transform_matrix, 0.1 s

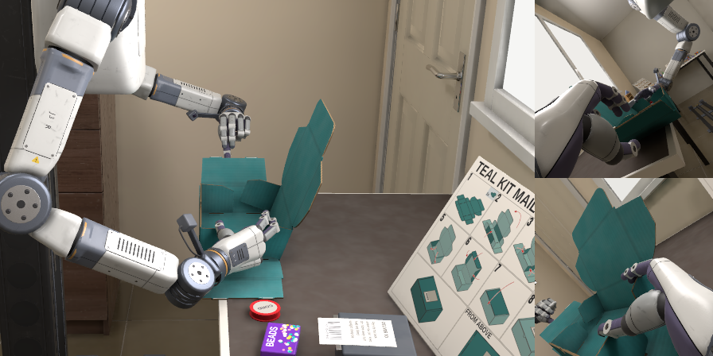R 327 -131 76, 1 100 -8, 97 1 24, 79, tips 24 5 127, 24 98 126, 8 100 126, -10 41 60, -21 41 54. L 313 272 95, 1 -79 -61, 0 61 -79, 45, tips 15 -17 124, 24 -76 125, 6 -77 125, -10 -41 66, -22 -39 60. Base. Camera 240 -1583 720, 9 93 -35, 100 -8 3
right matrix: -0.236 0.972 0.013 0.327 0.082 0.007 0.997 -0.131 0.968 0.236 -0.081 0.076; gripper: 0.079; thumb: 0.024 0.005 0.127; index: 0.024 0.098 0.126; middle: 0.008 0.100 0.126; ring: -0.010 0.041 0.060; little: -0.021 0.041 0.054
left matrix: -1.000 0.001 0.006 0.313 -0.004 0.615 -0.789 0.272 -0.004 -0.789 -0.615 0.095; gripper: 0.045; thumb: 0.015 -0.017 0.124; index: 0.024 -0.076 0.125; middle: 0.006 -0.077 0.125; ring: -0.010 -0.041 0.066; little: -0.022 -0.039 0.060
base: 0.000 0.000 0.000

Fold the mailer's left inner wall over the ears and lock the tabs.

right matrix: -0.235 0.972 0.013 0.327 0.084 0.007 0.996 -0.131 0.968 0.235 -0.084 0.071; gripper: 0.083; thumb: 0.015 0.000 0.126; middle: 0.006 0.099 0.126; little: -0.020 0.041 0.054
left matrix: -1.000 0.001 0.000 0.313 0.000 0.614 -0.789 0.264 -0.001 -0.789 -0.614 0.061; little: -0.021 -0.039 0.060
